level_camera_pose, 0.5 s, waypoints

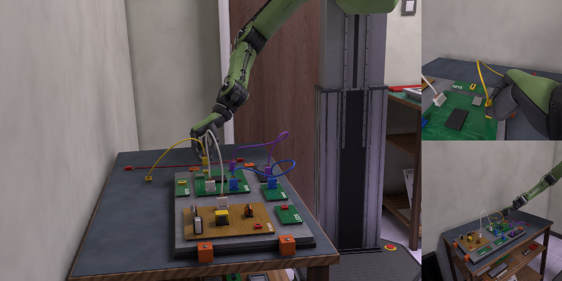R -39 408 1283, 3 86 -51, -100 2 -2, 5, tips 15 32 124, 15 60 125, 7 45 63, -10 43 56. Base. Camera 1271, -1 27 96, 100 5 0
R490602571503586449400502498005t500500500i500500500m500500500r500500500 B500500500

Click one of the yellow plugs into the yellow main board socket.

R491603570500590457400498495000t502519493i503481493
